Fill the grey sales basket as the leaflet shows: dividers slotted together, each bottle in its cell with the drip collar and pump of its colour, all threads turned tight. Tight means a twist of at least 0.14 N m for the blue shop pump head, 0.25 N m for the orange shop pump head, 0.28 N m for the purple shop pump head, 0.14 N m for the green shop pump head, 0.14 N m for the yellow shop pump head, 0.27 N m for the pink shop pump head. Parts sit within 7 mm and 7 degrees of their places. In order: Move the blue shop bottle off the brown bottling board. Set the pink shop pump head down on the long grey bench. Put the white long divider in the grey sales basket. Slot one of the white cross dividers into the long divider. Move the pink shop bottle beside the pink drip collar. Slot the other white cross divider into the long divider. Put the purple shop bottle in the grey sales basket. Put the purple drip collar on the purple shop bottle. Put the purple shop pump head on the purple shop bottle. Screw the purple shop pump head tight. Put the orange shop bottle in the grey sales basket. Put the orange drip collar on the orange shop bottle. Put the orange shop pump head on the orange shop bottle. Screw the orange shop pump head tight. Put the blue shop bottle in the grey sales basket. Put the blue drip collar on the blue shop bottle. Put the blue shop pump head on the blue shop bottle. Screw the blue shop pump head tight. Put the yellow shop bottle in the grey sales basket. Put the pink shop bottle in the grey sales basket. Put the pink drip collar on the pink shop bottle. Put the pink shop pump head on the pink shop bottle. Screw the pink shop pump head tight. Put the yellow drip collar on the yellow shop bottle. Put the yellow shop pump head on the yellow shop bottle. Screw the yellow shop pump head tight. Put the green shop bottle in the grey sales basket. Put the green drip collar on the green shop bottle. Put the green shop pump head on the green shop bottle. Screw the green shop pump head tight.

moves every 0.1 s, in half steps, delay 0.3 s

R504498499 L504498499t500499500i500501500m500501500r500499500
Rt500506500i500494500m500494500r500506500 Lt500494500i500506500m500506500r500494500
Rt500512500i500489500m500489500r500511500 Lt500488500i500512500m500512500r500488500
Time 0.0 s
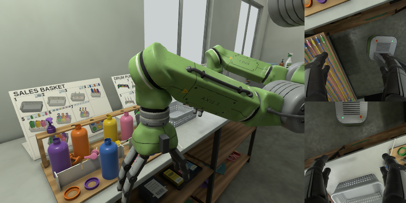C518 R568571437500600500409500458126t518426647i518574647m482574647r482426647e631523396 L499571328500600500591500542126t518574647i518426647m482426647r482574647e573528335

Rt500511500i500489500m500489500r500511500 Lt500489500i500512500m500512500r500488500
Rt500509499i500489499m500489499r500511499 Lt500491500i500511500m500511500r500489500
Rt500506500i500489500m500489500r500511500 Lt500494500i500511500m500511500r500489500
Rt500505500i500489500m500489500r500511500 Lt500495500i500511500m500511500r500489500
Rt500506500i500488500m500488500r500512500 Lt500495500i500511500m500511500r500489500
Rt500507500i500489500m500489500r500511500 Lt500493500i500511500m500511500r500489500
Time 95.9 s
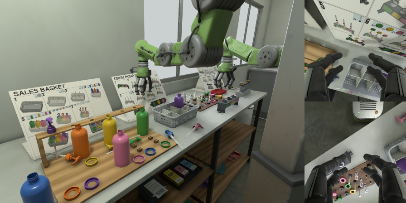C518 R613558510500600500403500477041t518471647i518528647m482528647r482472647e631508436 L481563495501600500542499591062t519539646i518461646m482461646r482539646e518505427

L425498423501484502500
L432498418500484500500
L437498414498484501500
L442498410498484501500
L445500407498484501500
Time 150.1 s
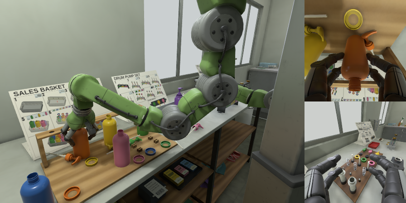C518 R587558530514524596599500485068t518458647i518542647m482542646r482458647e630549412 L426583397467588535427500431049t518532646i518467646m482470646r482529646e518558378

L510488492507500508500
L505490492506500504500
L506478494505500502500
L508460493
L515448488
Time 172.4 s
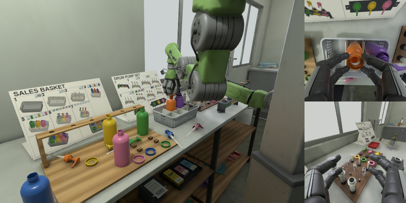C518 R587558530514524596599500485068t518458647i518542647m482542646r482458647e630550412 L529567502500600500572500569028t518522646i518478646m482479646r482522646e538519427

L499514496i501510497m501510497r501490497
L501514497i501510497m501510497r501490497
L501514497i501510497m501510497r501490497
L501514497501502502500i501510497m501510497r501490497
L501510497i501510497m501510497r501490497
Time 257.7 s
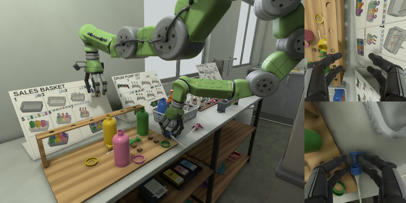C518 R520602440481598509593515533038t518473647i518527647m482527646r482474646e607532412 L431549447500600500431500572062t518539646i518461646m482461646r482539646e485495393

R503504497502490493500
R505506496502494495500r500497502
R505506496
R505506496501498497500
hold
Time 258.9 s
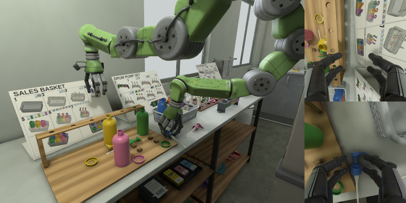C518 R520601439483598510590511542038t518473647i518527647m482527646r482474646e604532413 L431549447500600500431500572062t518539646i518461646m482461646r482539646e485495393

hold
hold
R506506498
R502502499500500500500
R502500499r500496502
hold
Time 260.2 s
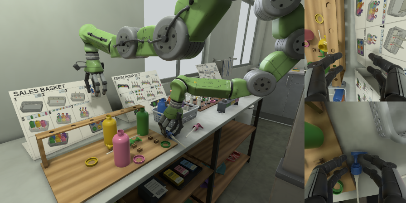C518 R520601439483598509590512542037t518473647i518527647m482527646r482472647e605532413 L431549447500600500431500572062t518539646i518461646m482461646r482539646e485495393

Rt500501500i500499500m500499500r500503500
Rt500505498i500491497m500492498r500509498
Rt500511496i500484494m500485495r500517495
R504498499t500514495i500480492m500481493r500521492
R503482501t500507498i500490497m500487496r500515495
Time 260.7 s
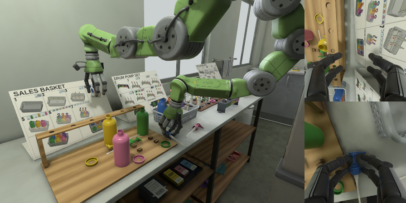C518 R520601439483598509590512542023t518480647i518519647m482522646r482477647e605532413 L430549447500600500431500572062t518539646i518461646m482461646r482539646e485495393

R499458503504500501500t500499501i500501501m500490497r500511497
R491440510517498511500t500496502i500506503m500493498r500507498
R482432519533494522500t500495502i500508503m500495499r500505499
R472422529545492530500t500495501i500508502m500497499r500504498
R467414533551490535500t500496501i500506502m500498500r500502499
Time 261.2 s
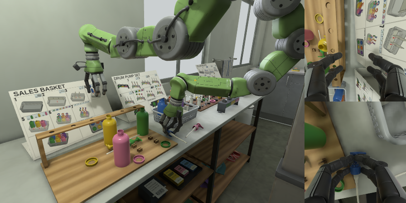C518 R519595440482598512590511542000t518489644i518505642m482520646r482480646e606531413 L430549447500600500431500572062t518539646i518461646m482461646r482539646e485495393

R466412536553490536500i500505501m500499499
R465414538556490537500t500497502i500506502m500498501r500502501
R469418539557490539500t500497501m500498500
R474420539557492539500m500497500
R479418542555494535500
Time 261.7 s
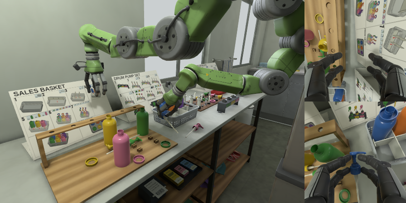C518 R510572450453574548582515556015t518484646i518515645m482521646r482479646e617531412 L431549447500600500431500572062t518539646i518461646m482461646r482539646e485495393

R485414546554496531500m500496499r500503499
R491416552555500533500r500504498
R497418556555500533500
R513432559548498527500m500496499
R531450563537500521500m500495499r500504499
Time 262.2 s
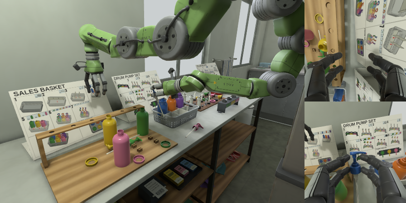C518 R503548463434524571574508567022t518481647i518519647m482521647r482479648e622534411 L431549447500600500431500572062t518539646i518461646m482461646r482539646e485495393

R551472564521500511500r500505499
R561490563508500505500
R551506545m500495499
R530514525
R513510512m500494498r500506498
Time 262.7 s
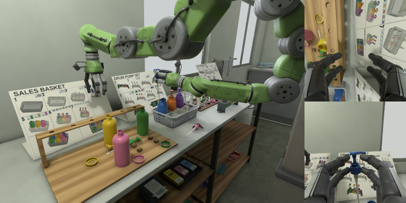C518 R510533480431488572572500569022t518481647i518519647m482520647r482479647e625537404 L430549447500600500431500572062t518539646i518461646m482461646r482539646e485495393

R503504503
hold
Rm500494498
R504498499r500507498
hold
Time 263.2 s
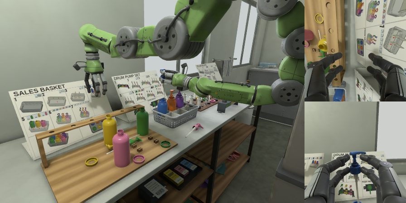C518 R516536485432487572573500569022t518481647i518519647m482520647r482480647e625538401 L430549447500600500431500572062t518539646i518461646m482461646r482539646e485495393

R503500501501500502500m500493498
R499500504500500506500
R496500508499500509500r500508498
R497500510499498509500
R500500506501498508500
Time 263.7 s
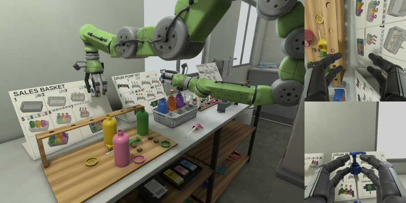C518 R516536486432486572573501569022t518481647i518519647m482520647r482480647e625539401 L431549447500600500431500572062t518539646i518461646m482461646r482539646e485495393

R503500501501500504500
Rm500492498
Rr500508497
Rr500509497
Rm500492497
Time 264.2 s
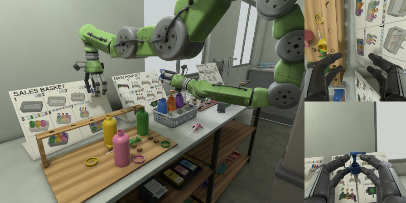C518 R515536488432482572572505569022t518481647i518519647m482520647r482480647e623541402 L430549447500600500431500572062t518539646i518461646m482461646r482539646e485495393

hold
hold
R501504497m500491497
R501510497r500509497
R501512497
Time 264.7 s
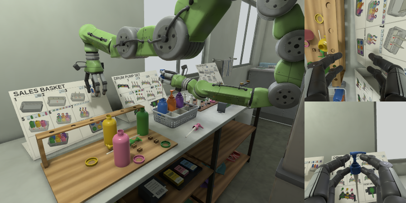C518 R515536488432483572572505569022t518481647i518519647m482520647r482480647e623541402 L431549447500600500431500572062t518539646i518461646m482461646r482539646e485495393

R502516499
R504518499
R503522497m500490497r500510497
R503534497
R504550499
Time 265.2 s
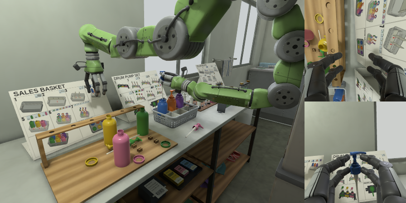C518 R515539487432482572572505569022t518481647i518519647m482520647r482480647e623541402 L431549447500600500431500572062t518539646i518461646m482461646r482539646e485495393

R503564497
R505570496
R505564496
R503552497
R503540497m500489497
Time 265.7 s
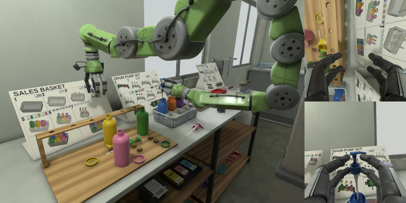C518 R516553487432482572572505569022t518481647i518519647m482520647r482480647e621543403 L431549447500600500431500572062t518539646i518461646m482461646r482539646e485495393

R504528499
R502514499r500511497
hold
hold
R502500499m500489497
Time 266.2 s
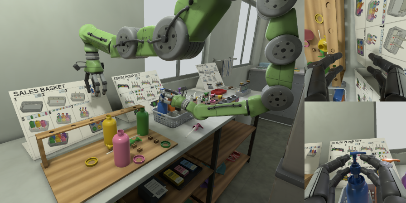C518 R516564487432482572572505569022t518481647i518519647m482520647r482480647e619544405 L431549447500600500431500572062t518539646i518461646m482461646r482539646e485495393

R502504499r500511496
R501506497
R499508498r500512496
R500510500
R502510499m500488496
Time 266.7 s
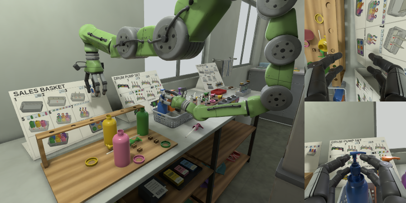C518 R516566487432483572572505569022t518481647i518519647m482520647r482480647e618544405 L431549447500600500431500572062t518539646i518461646m482461646r482539646e485495393

R502510499
hold
hold
Rr500512496
hold
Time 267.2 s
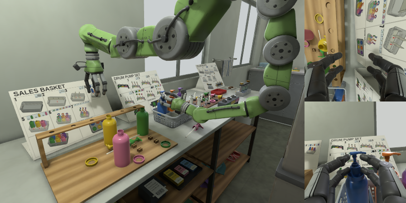C518 R516568487433482572572505569022t518481647i518519647m482520647r482480647e617544406 L431549447500600500431500572062t518539646i518461646m482461646r482539646e485495393

Rt500497500i500503500m500491496r500509496 Lt500497500i500503500m500503500r500497500
Rt500492500i500509500m500497497r500503497 Lt500492500i500508500m500508500r500492500
Rt500487500i500514500m500505497r500495497 Lt500498500i500502500m500502500r500498500
Rt500484500i500517500m500513499r500487499 Lt500493499i500510499m500510499r500490499
Rt500485500i500516500m500520500r500480500 Lt500497500i500503500m500503500r500497500
Rm500521501r500480501 Lt500495500i500504500m500505500r500495500
Rm500517500r500488501 Lt500500501m500501500r500499500
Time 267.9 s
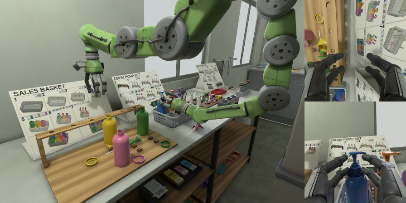C518 R516568487432482572572505569042t518471647i518528647m482522645r482478645e617544406 L431549447500600500431500572053t518534646i518465646m482466646r482534646e485495393

Rt500498500m500512499r500495501 Lt500494499i500510498m500510498r500490498
Rm500504500 Lt500498500i500501500m500501500r500499500
Rm500498501 Lt500495499i500505499m500505499r500495499
R505498496m500495502 L506498500t500501500i500498501m500497501r500503501
R515496484 L524500508500494500500m500498501r500502501
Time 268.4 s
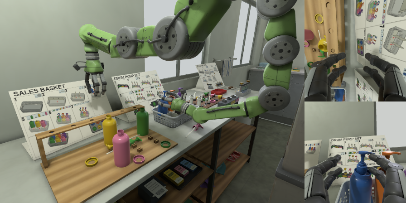C518 R516568487432483572572505569067t518458647i518541647m482546645r482458646e617544406 L431549447500600500431500572039t518528646i518474645m482474645r482526645e485495393

R526494471 L547500519500486500500t500502501i500498501
R533490467m500499500 L573500531500478500500
R535484466 L593502539500474500500
R522466473497506499500 L600504542500472500500
R506454481493514498500 L599506543500472500500
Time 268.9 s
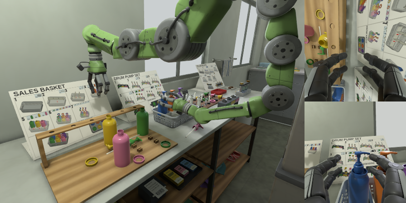C518 R519568484433483572572505569067t518458647i518541647m482542647r482458646e621543404 L435549449500600500427500569039t518528646i518473646m482473646r482527646e488497393

R491480486487524492500 L589506540499474498500
R481520490480534486500 L581504536499476498500
R474546488474542482500 L581506536500474500500
R472554487469548479500 L589506540502472499500
R474552486469550479500 L598504541501472497500
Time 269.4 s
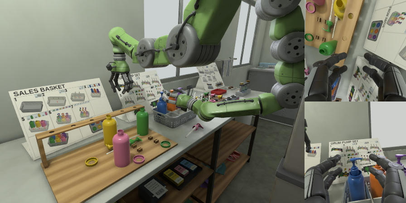C518 R523562477443491581581507558068t518458647i518542647m482542647r482458646e627542408 L463551462499600500411500546040t518528647i518472646m482472646r482528646e503504398

R477544489472546480500 L600502540499472498500
R482536498478534487500 L600504542500470500500
R489530510487518494500 L601504544502470499500
R497520514 L597502544502472499500
R500508506 L593504541500474500500
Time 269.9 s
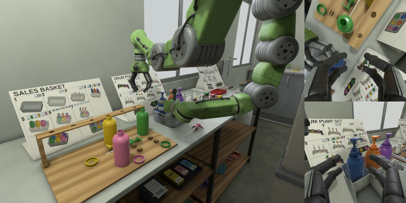C518 R517576475481521596598502519068t518458647i518542647m482542647r482458646e601544413 L489552474500600499402500520040t518528647i518472646m482472646r482528646e515507403

L577508532500478500500
R500498500 L549512516502486499500
L524512506502492499500
hold
R499498496
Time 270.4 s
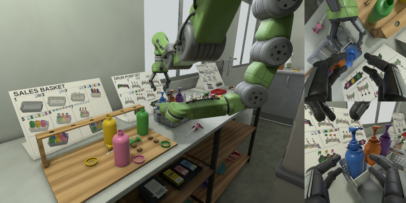C518 R516580477486525596599501514068t518458647i518542647m482542647r482458646e598544413 L511554484499600499400499498040t518528647i518472646m482472646r482528646e524506409

hold
hold
hold
hold
hold
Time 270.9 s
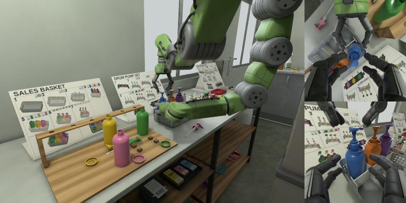C518 R516580477486525596599501514068t518458647i518542647m482542647r482458646e598544413 L514556485499600500400499494040t518528647i518472646m482472646r482528646e525507410

L499498496
hold
hold
hold
L501498497500504500500
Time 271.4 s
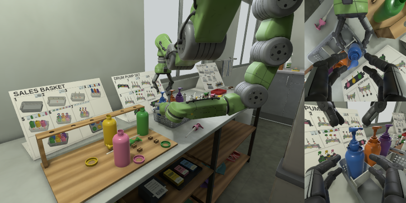C518 R516580477486525596599501514068t518458647i518542647m482542647r482458646e598544413 L514556485499600500400499494040t518528647i518472646m482472646r482528646e525507410

L501502496500506500500
L504514492
L505528490502502499500
L503540490
L500548494500500500500
L499546498
